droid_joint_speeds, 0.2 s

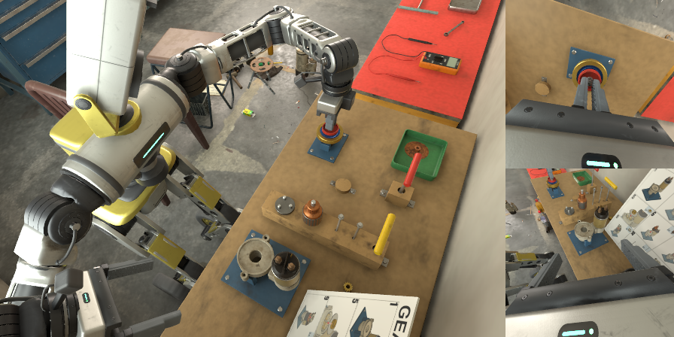R joints 12 64 38 135 -65 88 -22, 313 -243 216, 47 67 -58, 88 -40 25, 110. L joints 92 64 -76 105 -85 105 -140, 418 312 91, 0 0 -100, 3 100 0, 9. Torso joints 282. Base. Camera 559 -257 731, -34 46 -82, 88 46 -11

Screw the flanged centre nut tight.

[0.00, 0.00, 0.00, 0.00, 0.00, 0.00, 0.00, 0.00, -0.05, 0.01, 0.06, 0.00, -0.01, 0.01, -1.10, 1.00, 0.000, 0.000, 0.000, 0.00]
